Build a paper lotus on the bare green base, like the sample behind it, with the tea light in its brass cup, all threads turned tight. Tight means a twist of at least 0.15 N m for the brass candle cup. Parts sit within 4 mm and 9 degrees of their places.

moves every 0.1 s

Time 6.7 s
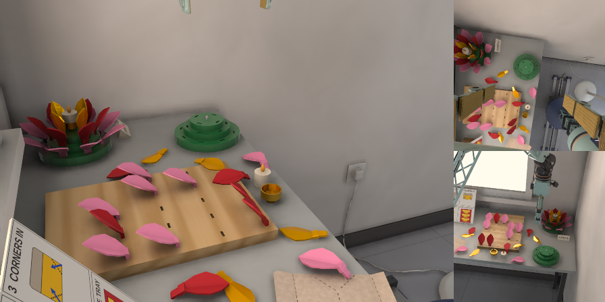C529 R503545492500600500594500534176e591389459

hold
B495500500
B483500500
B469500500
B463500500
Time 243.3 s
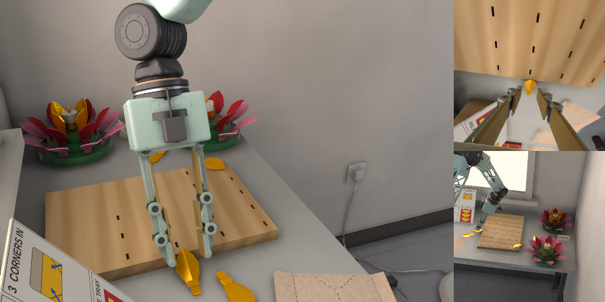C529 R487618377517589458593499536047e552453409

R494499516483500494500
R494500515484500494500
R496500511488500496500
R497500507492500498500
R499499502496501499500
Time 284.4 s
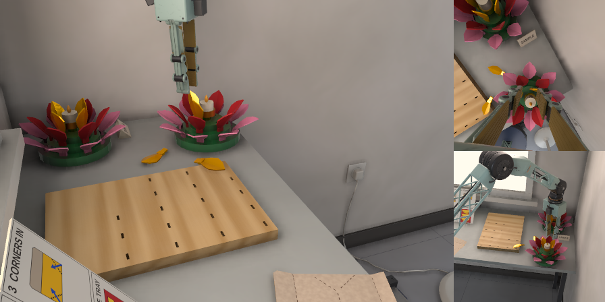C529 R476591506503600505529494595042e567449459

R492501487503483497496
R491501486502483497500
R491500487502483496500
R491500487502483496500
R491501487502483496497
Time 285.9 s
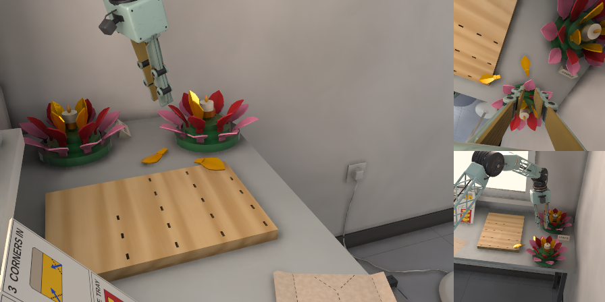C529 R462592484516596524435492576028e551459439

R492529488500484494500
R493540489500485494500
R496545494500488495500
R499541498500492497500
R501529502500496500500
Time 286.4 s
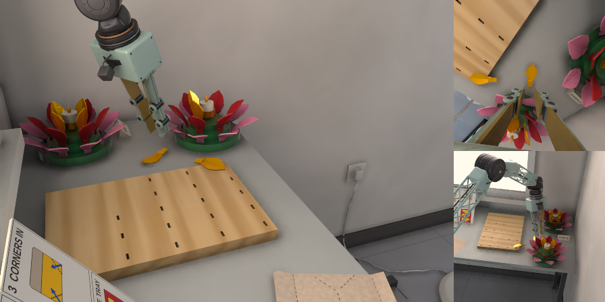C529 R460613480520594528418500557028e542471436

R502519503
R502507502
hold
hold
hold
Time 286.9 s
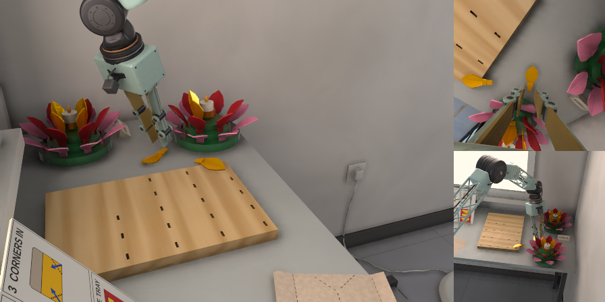C529 R460618481519594529418499557028e541473436

hold
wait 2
R501504501
R502509503
R503515505
R503517505
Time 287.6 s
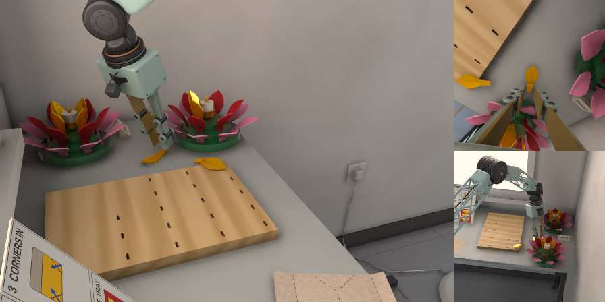C529 R461621482519594528418499557028e540474437

R503514504
R502509503
R501504502
hold
hold
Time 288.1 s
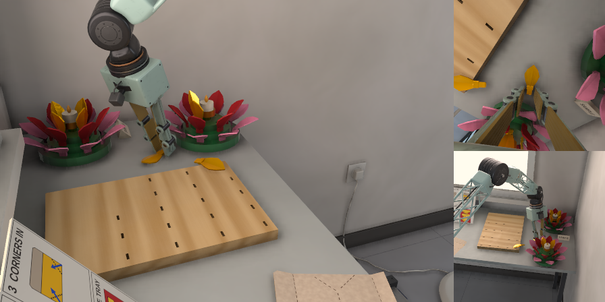C529 R462626483519594528418499557028e539476438

R500500500500500500489
hold
hold
hold
hold
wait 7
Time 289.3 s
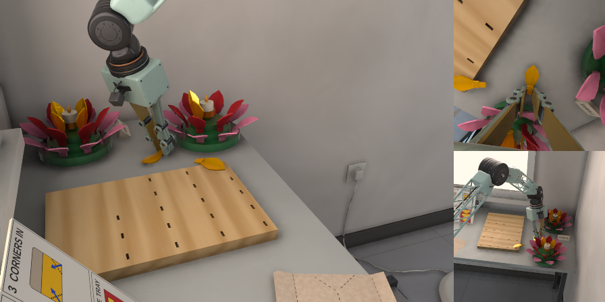C529 R462626483519594528418499557017e539476438

R498500497
R496499493
R494496491
R493492490
R495485493
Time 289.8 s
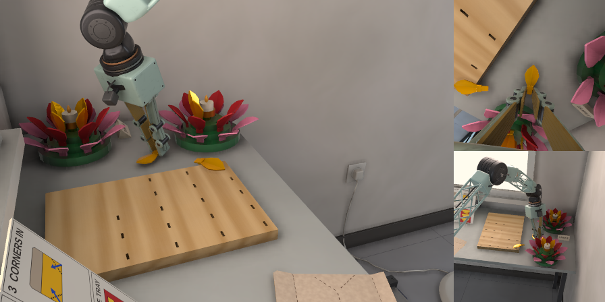C529 R459624480519594528418499557017e538477436

R498478498
R500480501500500500500
R500488500
R500496500
R500498500
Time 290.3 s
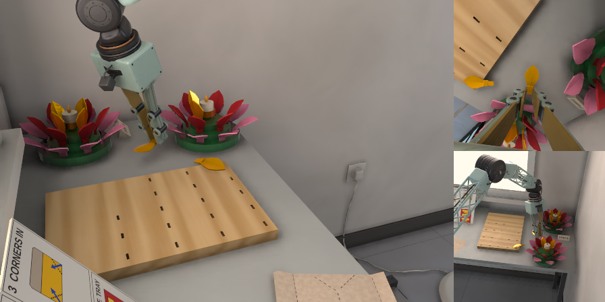C529 R459616479518594528418499557017e541472435

hold
hold
R502494500
R505486499500501501500
R512474495499503502500
R521468492498506503500
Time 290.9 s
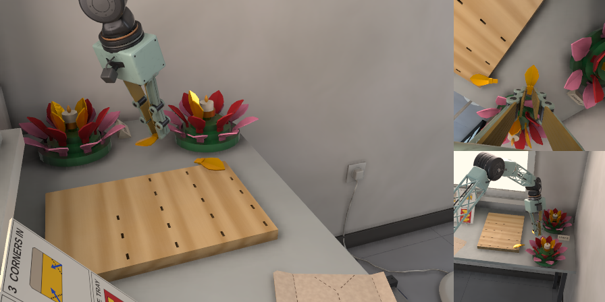C529 R461610478518594528419498558017e544467435

R533472488497509504500
R542481485496511505500
R548491482496512506500
R550496481495513506500
R550499481494514504500
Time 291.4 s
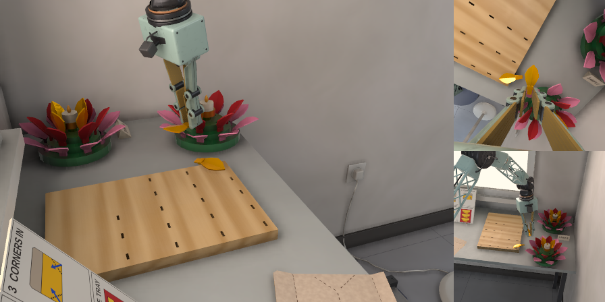C529 R484601470510597520432492573017e564443433

R550500483494514504500
R550500482493514504500
R551501482493514503500
R548508483493513503500
R544517484494512502500
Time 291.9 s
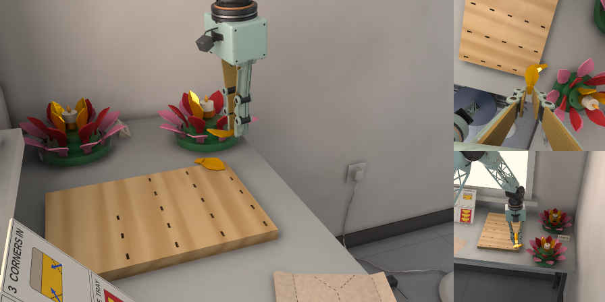C529 R512602460503600508454494589017e583428433

R533532488495510501500
R522543491496507500500
R513545496497504499500
R508537498498502499500
R504525499
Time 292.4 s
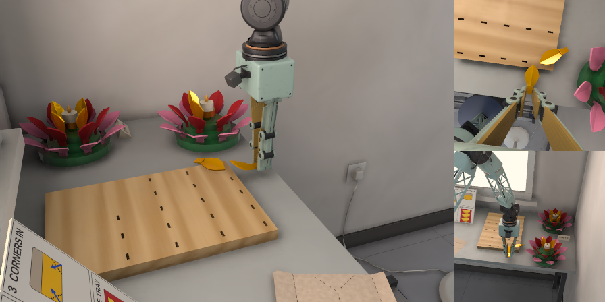C529 R524623456502600503465498594017e576434438

R502515499
R501507500
hold
hold
hold
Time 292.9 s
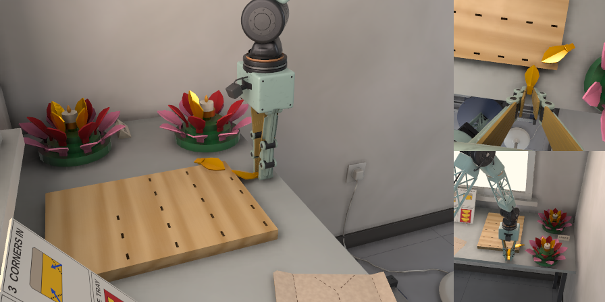C529 R524627456503600502465499594017e573437439

hold
R499500499500500500512
hold
R500500500
hold
hold
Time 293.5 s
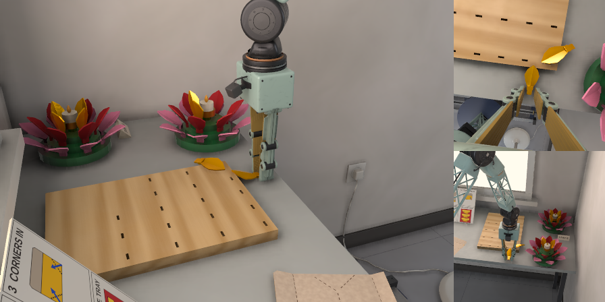C529 R524627456503600502465499594029e573437439

hold
R500494500
R499487499500500499504
R495483498501500496500
R490485496503500491507
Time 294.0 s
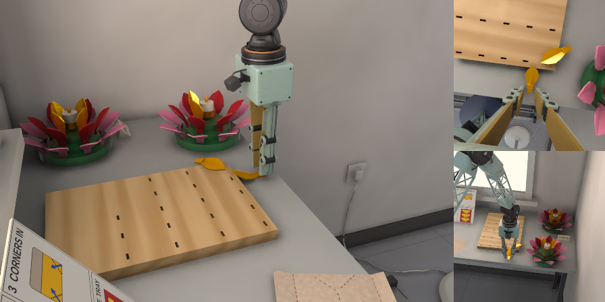C529 R523622456505600503465499594031e575435437

R486491495505500486500
R484496495506500483504
R483500495506500481500
R483499494507499481505
R482500494507499482500
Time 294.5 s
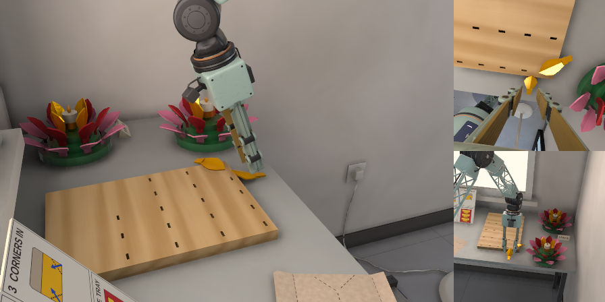C529 R515619453534593512464501593045e559448429

R483500494507500483503
R484500495506500483500
R486500495505499484500
R490500496504499489500
R494500497503500493500
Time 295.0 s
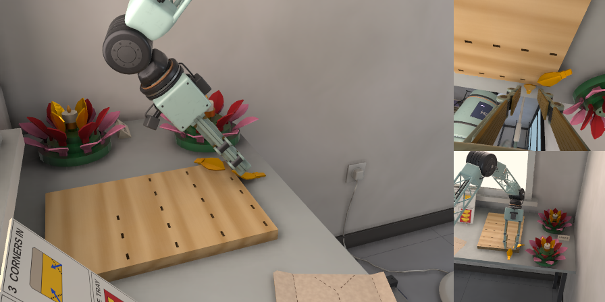C529 R507618450558579521464502593048e542468423

hold
hold
hold
hold
hold
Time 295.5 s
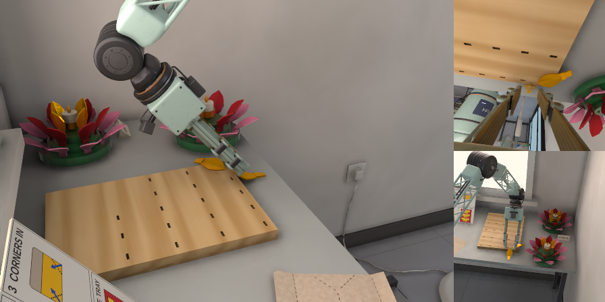C529 R506618450560577522464501593048e540471422

hold
hold
R502504501501500500500
R505508502
R508512503
R510513504
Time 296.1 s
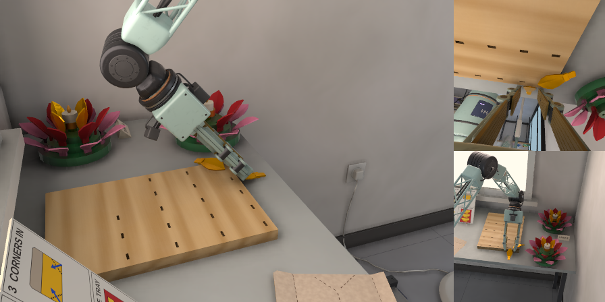C529 R509622451560576523464501593048e539472423

R508511503
R506506502
R503503501
hold
hold
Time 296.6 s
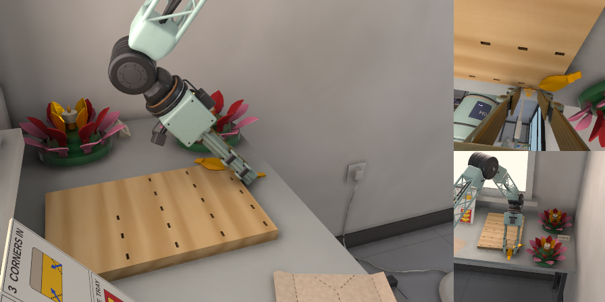C529 R511625452560577522464501593048e539472424

R499499499501500500491
hold
R500500500
hold
hold
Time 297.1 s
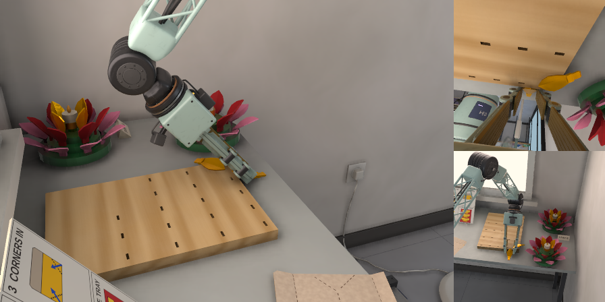C529 R511624451560576523464500593040e539472423

R500496500
R500491500
R500483500
R500479500
R500481500
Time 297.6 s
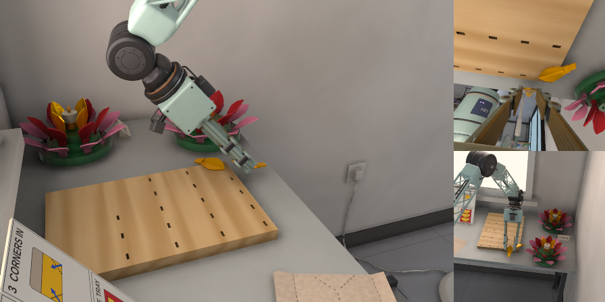C529 R511617451560577523464500593039e542468423

R500488500
R500494500
hold
hold
hold
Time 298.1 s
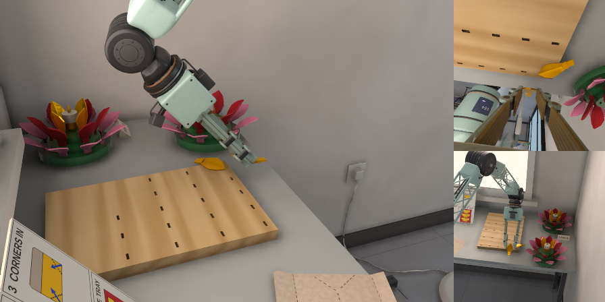C529 R511614451560577523464500593039e543466423

R498494499499500502500
R496486499498500505500
R492477499496500510500
R486475498495500514500
R483480497494500516500
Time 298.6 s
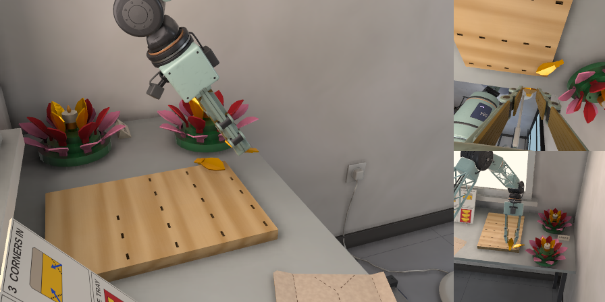C529 R506605450547587518464499593039e552455424

R481491497493500517500
R481498498493501518500
R480499498493501519500
R480500497493500519500
R480500497492500519500
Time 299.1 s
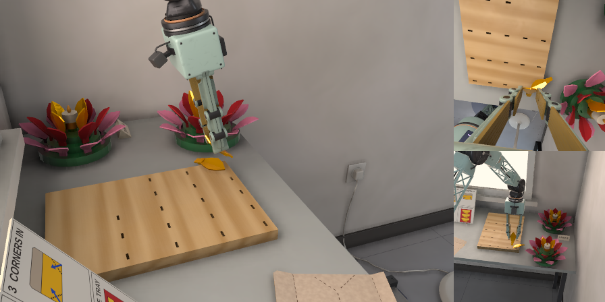C529 R496604449517598507464500593039e565441427

R480500497492500519500
R480499497493500519500
R480500497493500519500
R481500497492500519500
R482500497493500518500
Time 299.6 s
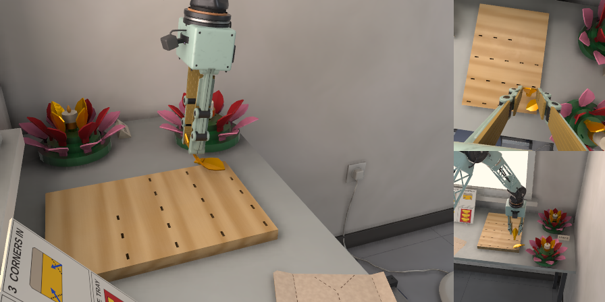C529 R485604447484598493464500593039e575434432

R484499498494500516500
R487500498495500513500
R489501500495500511500
R490500498495500510500
R490501498496500509500
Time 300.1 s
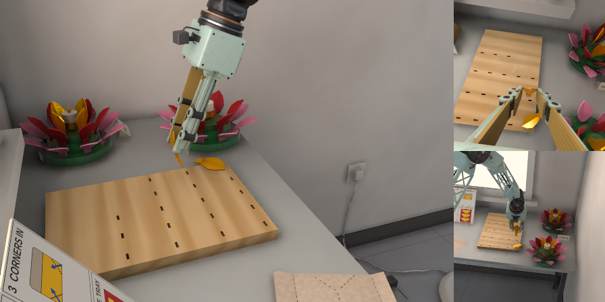C529 R478603445463592485464501593039e578432437

R491501499497500509500
R491500499497500508500
R492500499496500508500
R491500498496500509500
R490500499496500510500
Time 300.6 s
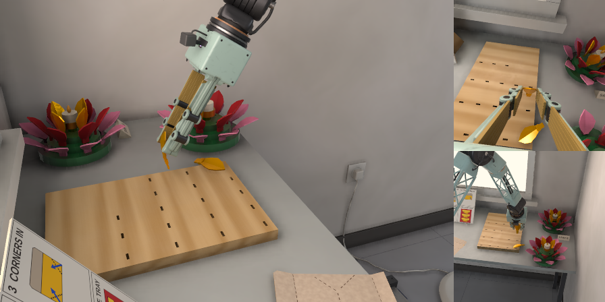C529 R474604445451585481464501593039e577433440

R489499499496500510500
R487502499496500511500
R487505497495500512500
R489510499496500510500
R494513501498500506500
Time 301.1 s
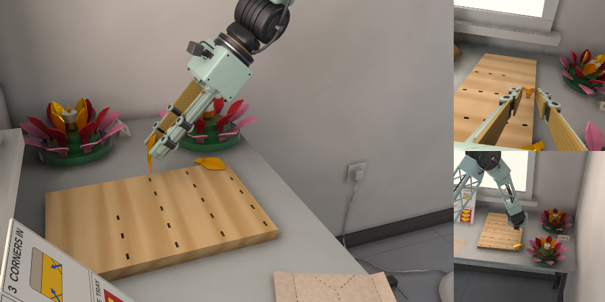C529 R467607444436573475464501593039e572439446

R499512500
hold
hold
hold
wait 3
R499503499
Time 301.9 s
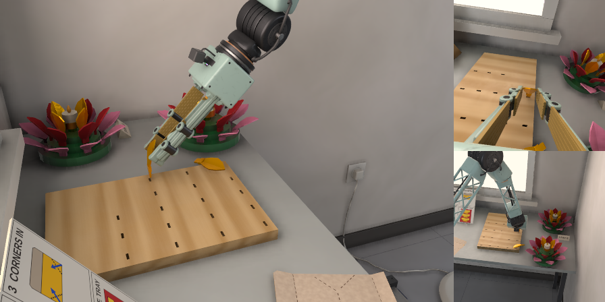C529 R467609444435572475464501593039e570442447

R499506499
R500507500
R501506500
R500506500
R499507500
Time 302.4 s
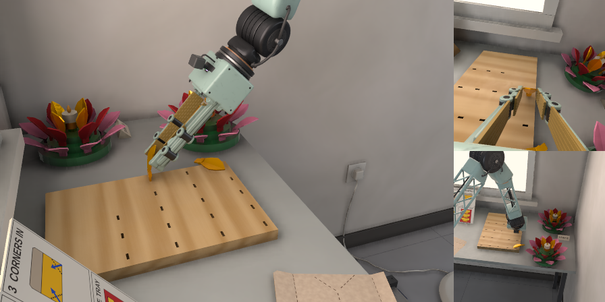C529 R467612444435572475464501593039e568444448

R500507500
R500506500
R500503500
R500501500
hold
hold
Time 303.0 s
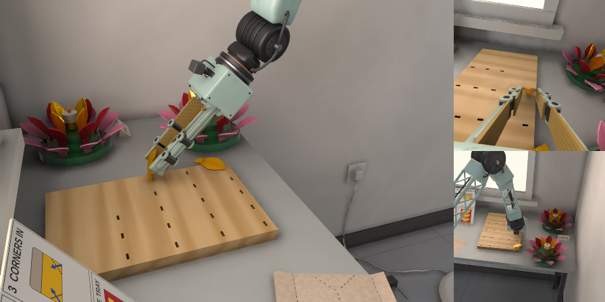C529 R467615444435572475464501593039e566446449

R500500499501500498500
R500500499502500496500
R499499499503500493500
R499498499504499490500
R498498499504499489500
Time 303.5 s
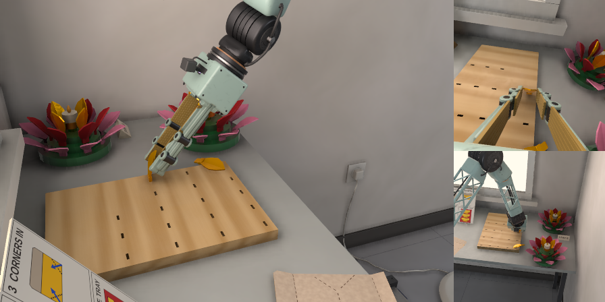C529 R467614443443579477463501593039e567443445

R498499500504500490500
R498500500504501492500
R498499499503501493500
R499499498503500493500
R499499500503500494500
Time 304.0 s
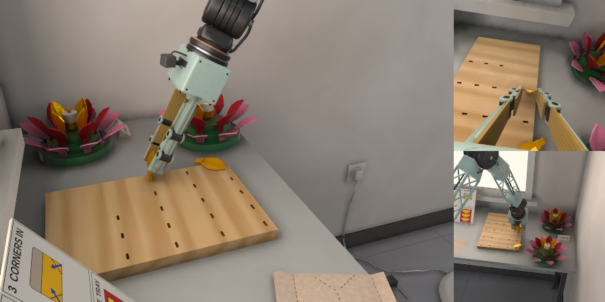C529 R466614443456588482464500593039e567442439

R499499499502500494500
R499500499502500494500
R498500499503500493500
R498500500503500493500
R498500500503500492500
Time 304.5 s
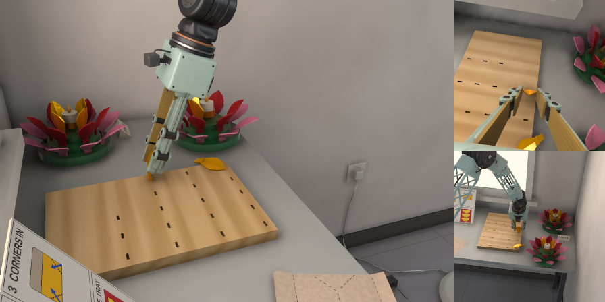C529 R465613442466593486463501593039e565443436

R499500500504500491500
R499497499504500493500
R499492500503501495500
R500485500
R500481500
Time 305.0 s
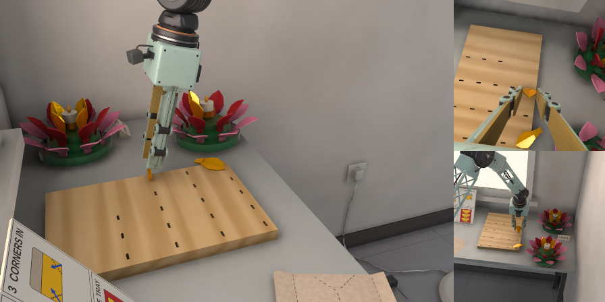C529 R464610442477597491464500593039e564443432

R500481500
R500485500
R500492500
hold
hold
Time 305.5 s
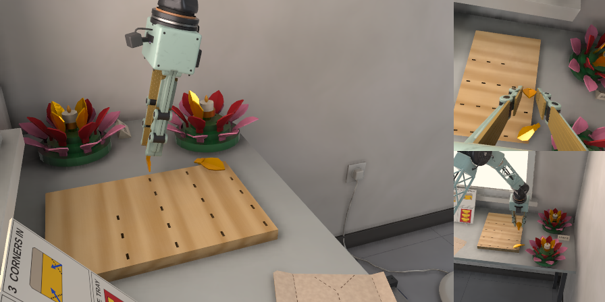C529 R464603443477597491464500593039e567440432

hold
hold
R501493501
R502484503500502500500
R506471509500505499500
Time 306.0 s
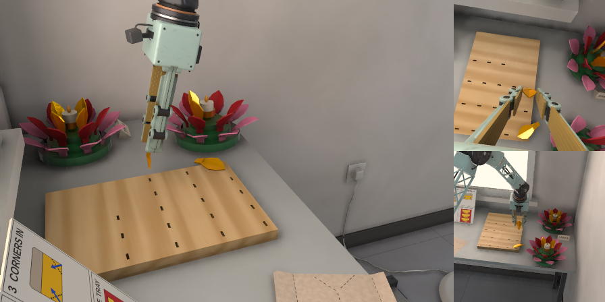C529 R465600443477597492465500594039e569438431

R509464515500507499500
R515463525500511499500
R520470532500516498500
R523483537500518498500
R524492539500518498500
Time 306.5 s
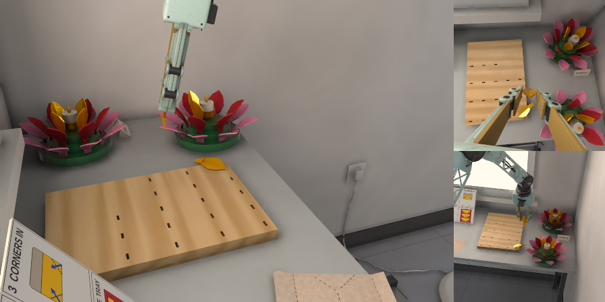C529 R473583458477597497489500599039e582428435

R525499540500518498500
R525500539501519499500
R524501539501519499500
R525502539501519499500
R525501540502519499500
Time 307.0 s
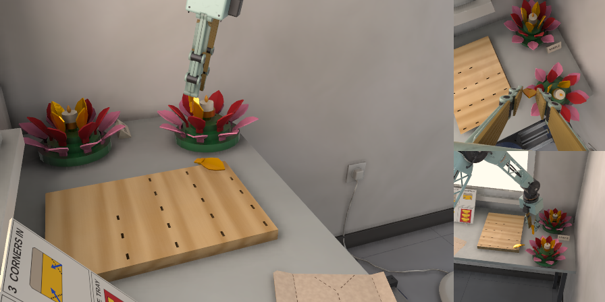C529 R486583480478597504524502597039e590425442

R525500538502519499500
R524504538502518500500
R523511537502517500500
R516525526501513500500
R508537514501508500500
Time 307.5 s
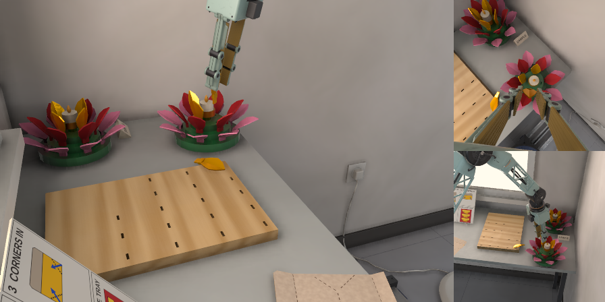C529 R498588499479597511553502585039e593425450

R503533506
R502521501
R501510500
hold
hold
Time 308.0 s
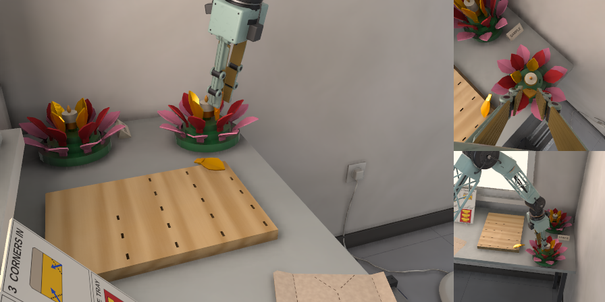C529 R499599500479597513555501583039e588430453

hold
hold
hold
hold
R500503499501501500500
R500505499
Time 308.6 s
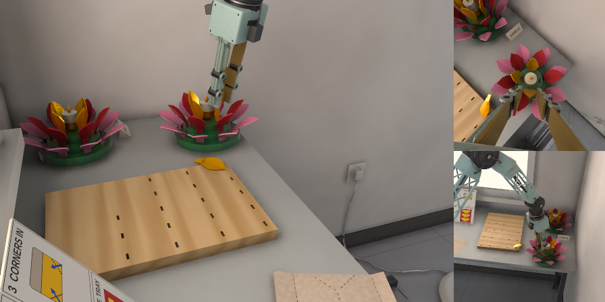C529 R499599500480597514556500583039e587430453

R500506500
R501505500
R500506500
R500507500
R500508500
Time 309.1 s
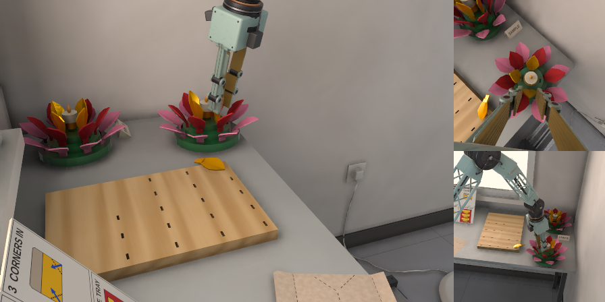C529 R499602500480597514556500583039e586431453

R500506500
R500504500
hold
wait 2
R500500500500500500506
hold
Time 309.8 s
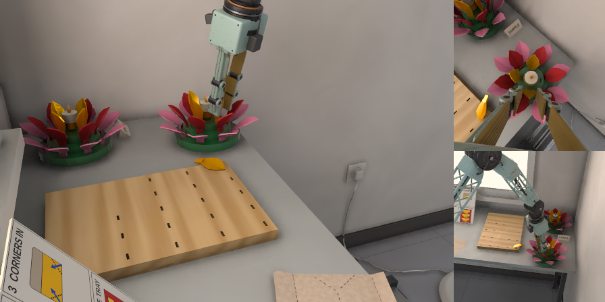C529 R499604500480597514556500583039e585432454

hold
hold
hold
hold
R502493499
R503485497
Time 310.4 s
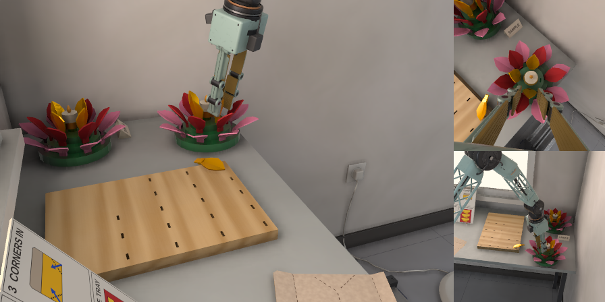C529 R499603500480597514556500583045e585432454

R504474491
R501469482502500500491
R493477468505500499500
R483493455507500498484
R478504449508500498500
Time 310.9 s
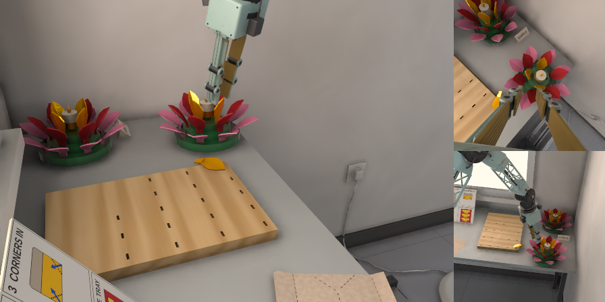C529 R498592489480596519556496583039e590425441

R480507450509500498492
R481517454508500499500
R483529460506500499500
R488538471504500499500
R492541480502500500500
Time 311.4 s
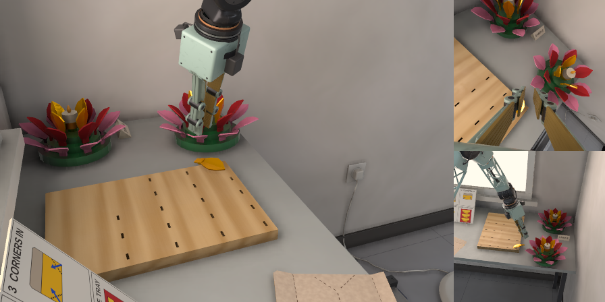C529 R488604463483593534556481581025e574433424

R496533489501499501500
R498520494500499501500
R500508498
hold
hold
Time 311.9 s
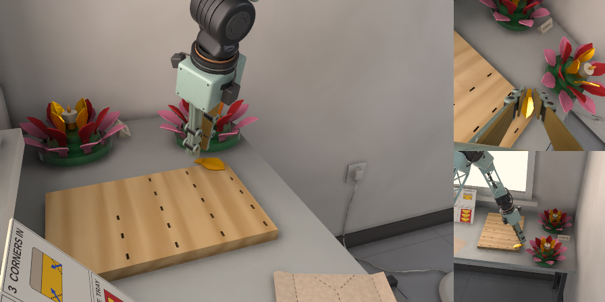C529 R487614460482592535555480581025e567438422

hold
hold
hold
hold
R500504502500500500497
R499509503
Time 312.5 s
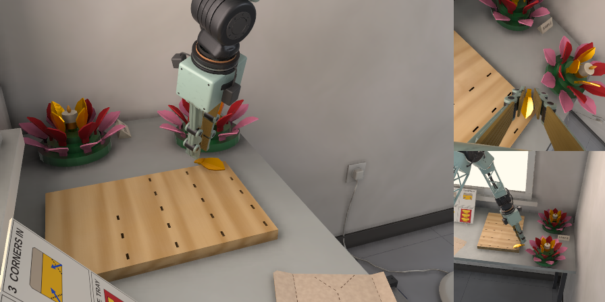C529 R487615460482592535555480581025e567439422

R497514505
R497516506
R497513506
R498508503
R499504501
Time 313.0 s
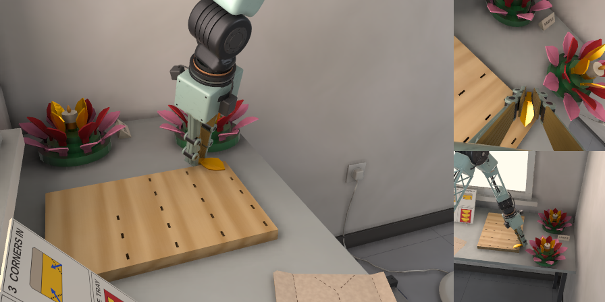C529 R485622463482592535555480581022e562443424

hold
hold
R500499500500500500496
hold
R500500500
R500500500500500500497
